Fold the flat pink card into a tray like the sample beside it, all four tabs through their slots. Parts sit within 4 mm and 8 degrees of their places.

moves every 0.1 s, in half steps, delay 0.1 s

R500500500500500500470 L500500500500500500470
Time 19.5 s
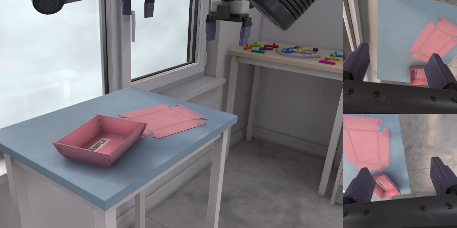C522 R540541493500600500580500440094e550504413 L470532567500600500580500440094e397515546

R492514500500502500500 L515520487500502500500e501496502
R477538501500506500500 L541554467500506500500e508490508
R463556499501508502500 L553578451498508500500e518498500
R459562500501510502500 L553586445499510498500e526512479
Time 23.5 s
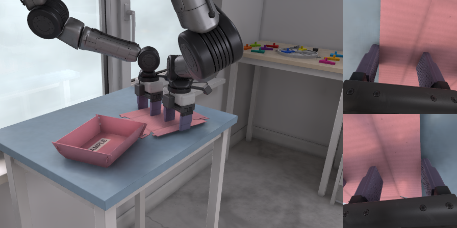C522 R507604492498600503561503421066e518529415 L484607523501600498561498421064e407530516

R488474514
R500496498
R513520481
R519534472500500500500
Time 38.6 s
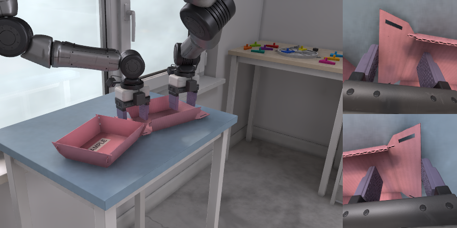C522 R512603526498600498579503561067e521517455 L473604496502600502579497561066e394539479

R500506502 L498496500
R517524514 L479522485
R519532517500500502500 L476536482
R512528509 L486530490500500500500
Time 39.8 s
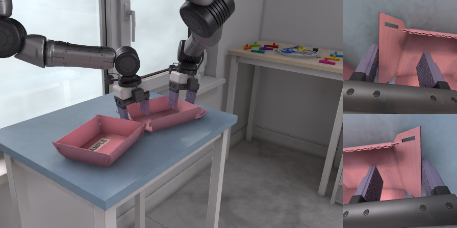C522 R510600524485598488578519560065e521516458 L475600497515598512578481560064e389539477

R486488488 L512488509
R488494491 L512492509
R490498491 L512496509
R491498494 L508498508
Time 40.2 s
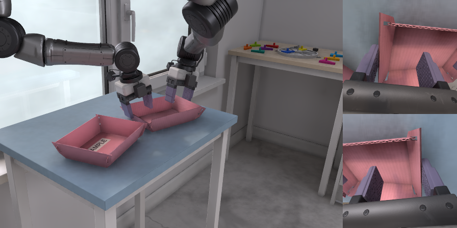C522 R508598522482597486577523559064e522516456 L477598499519597515577476559064e390539478

R493500494 L507500506
L503500503
hold
hold
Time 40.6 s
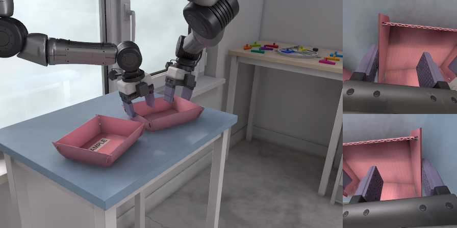C522 R507597522482597486577523559065e522516455 L479598500518597515577476559064e391539478

R495502497 L503500503
R491500494 L507500504
R490500491 L509500506
R490502491 L509500506
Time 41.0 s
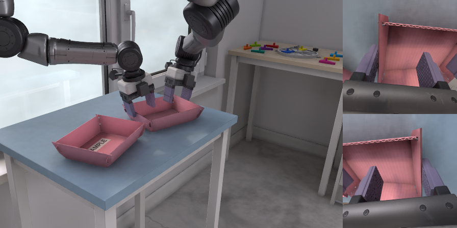C522 R506597521482597486577523559065e522517455 L479598501518597515577476559064e391539479

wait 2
L505500503
hold
R497500497500500502528 L503498503500500498529
R503490503503500497500 L497488497497500503500
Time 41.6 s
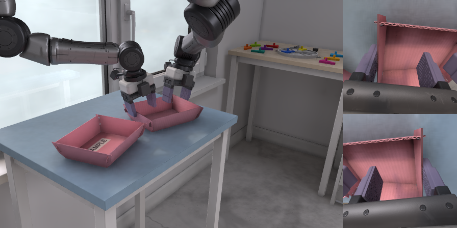C522 R505597521482597486577523559066e523517454 L480598501518597514577477559065e392539479

R512474511506500491500 L486472488494498509500
R524444520510500486500 L478444480488498514500e493500494
R532418522512500484500 L473418477488500516500
R533406527512500486500e551464494 L469406476488502516500
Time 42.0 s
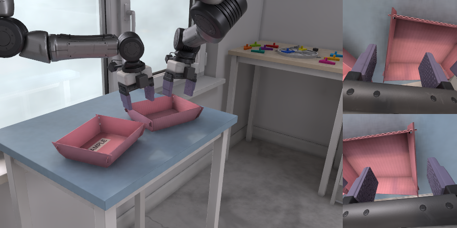C522 R508589523489599491579514560089e526515452 L476589498511599509578486561077e392539478

R533414525509500488500 L467414473491500512500
R521446515 L478446482494500507500
R507480506
hold
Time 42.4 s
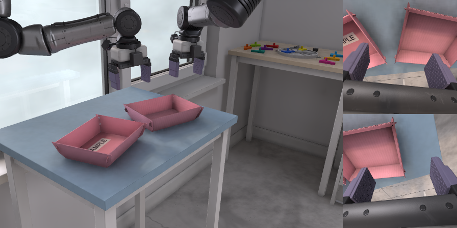C522 R514574527496600497580505560094e535509451 L471574494505600503579494561094e390539475

L498500500500500502500
hold
hold
hold
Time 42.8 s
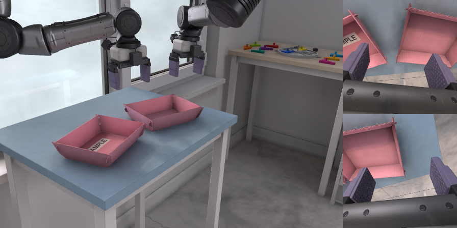C522 R514574527496600497579505560094e535509452 L471574494504600503579495561094e390539475

hold
hold
hold
hold
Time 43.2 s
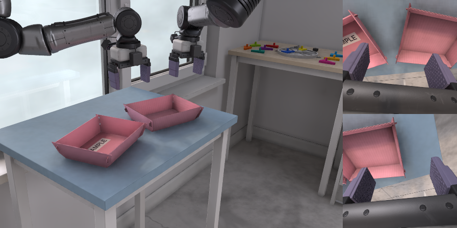C522 R514574527496600497579505560094e535509452 L471574494504600503579495561094e390539475

hold
hold
hold
hold
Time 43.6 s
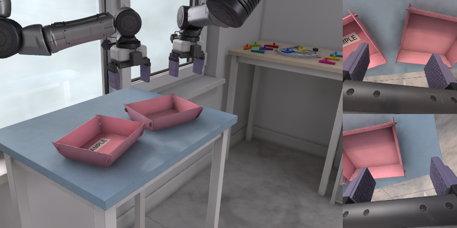C522 R514575527496600497579505560094e535509452 L471574494504600503579495561094e390539475

done
